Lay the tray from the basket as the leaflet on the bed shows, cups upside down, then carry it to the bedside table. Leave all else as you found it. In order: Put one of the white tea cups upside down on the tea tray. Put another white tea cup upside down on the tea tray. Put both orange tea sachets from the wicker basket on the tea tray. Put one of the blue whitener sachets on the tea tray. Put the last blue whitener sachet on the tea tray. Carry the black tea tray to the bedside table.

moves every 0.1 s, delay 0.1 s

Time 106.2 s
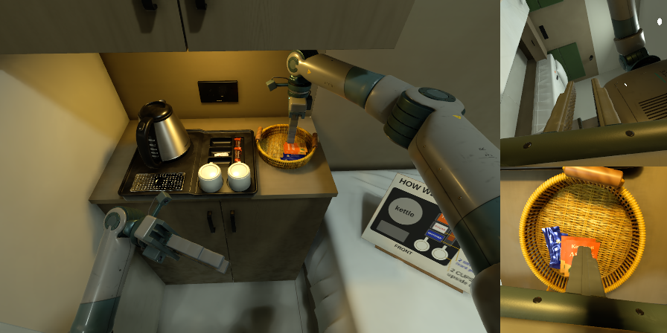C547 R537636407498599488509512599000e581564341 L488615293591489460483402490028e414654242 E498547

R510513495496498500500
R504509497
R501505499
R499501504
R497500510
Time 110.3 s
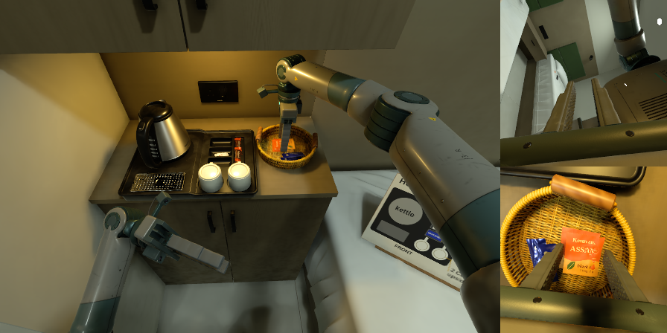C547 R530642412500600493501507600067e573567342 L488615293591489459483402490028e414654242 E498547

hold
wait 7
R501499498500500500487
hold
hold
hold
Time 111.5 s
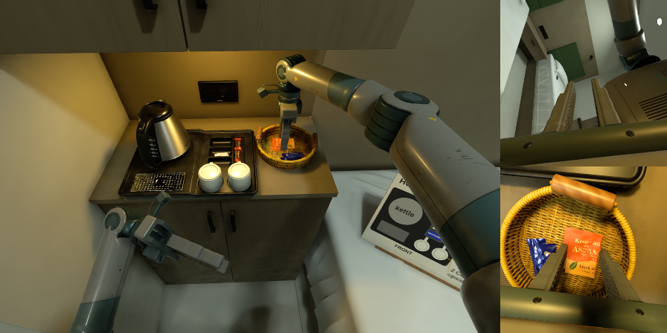C547 R530642412500600493501507600054e573567342 L488615293591489459483402490028e414654242 E498547

hold
hold
hold
hold
hold
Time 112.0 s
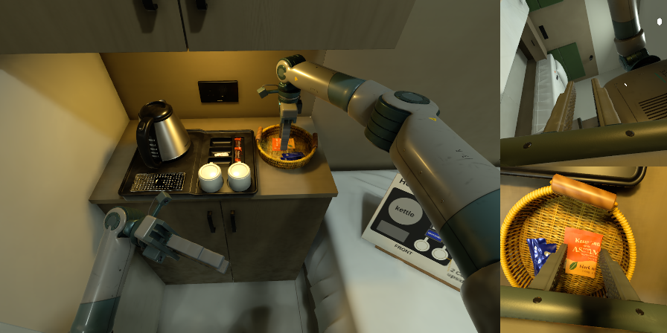C547 R530642412500600493501507600054e573567342 L488615293591489459483402490028e414654242 E498547

R500499499
hold
hold
hold
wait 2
R500494498
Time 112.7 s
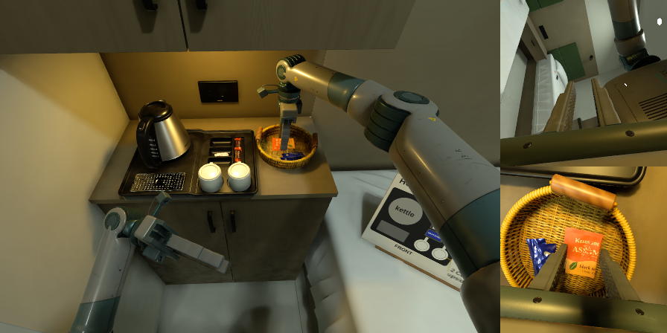C547 R530642412500600493501507600054e572567342 L488615293591489459483402490028e414654242 E498547

R500488498501501500500
R500484499503503500500
R499483498506505501500
R499482498511507501500
R498480497515509502500
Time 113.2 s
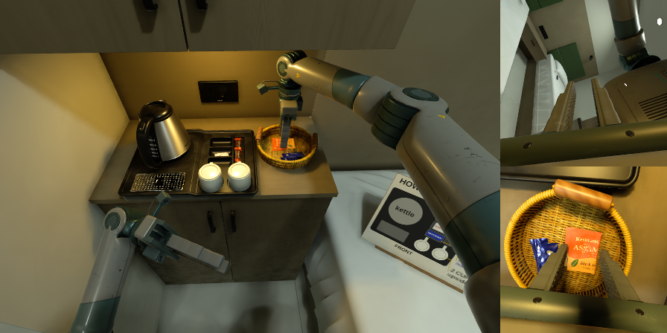C547 R530638412500600497505503600054e576565342 L488615293591489459483402490028e414654242 E498547

R498477497517511502500
R497476497517512502500
R496479497515511502500
R497483497512508502500
R498489497508505501500
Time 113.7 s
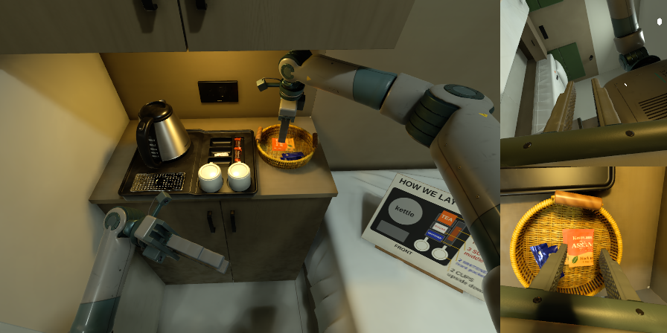C547 R529630411499598519519481596054e590562340 L488615293591489459483402490028e414654242 E498547

R499493498
hold
hold
hold
R501504500497498500508
R502509500493495499500
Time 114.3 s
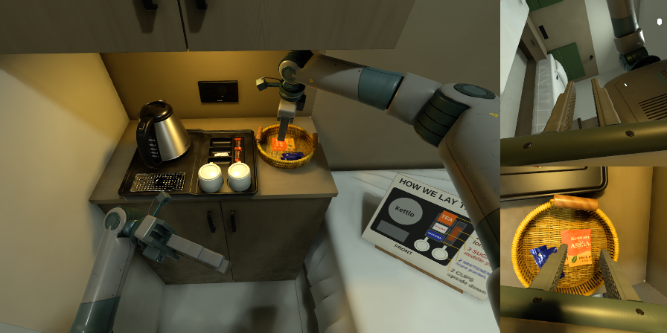C547 R528628411499597524522477595059e594561339 L488615293591489459483402490028e414654242 E498547

R504516501489491499500
R504520502486489498500
R504520501485488498500
R504519500487490498500
R503517500490492499500
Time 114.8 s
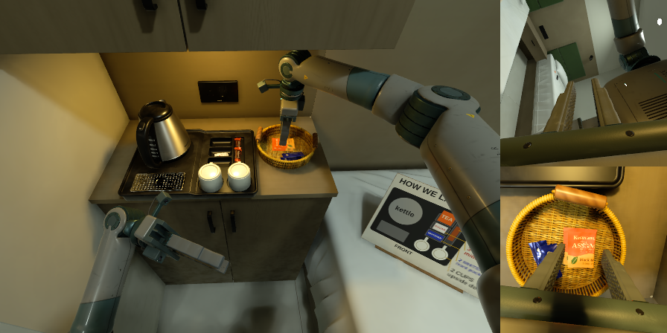C547 R530635412499600508510493599062e586563340 L488615293591489460483402490028e414654242 E498547

R502516499494495499500
R502514499497497499500
R501512499
R501508499
R500505499500500500500
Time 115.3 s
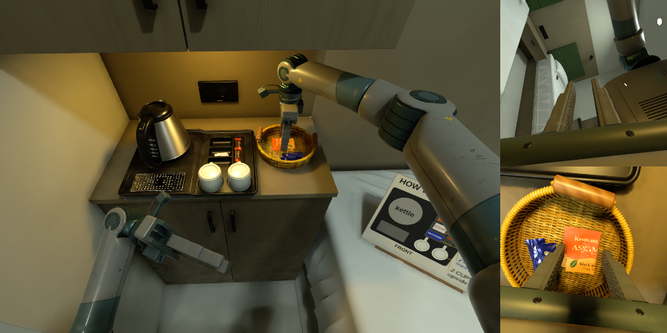C547 R531641412500600500504500600062e579566342 L488615293591489459483402490028e414654242 E498547

hold
hold
hold
R500499499500500500478
hold
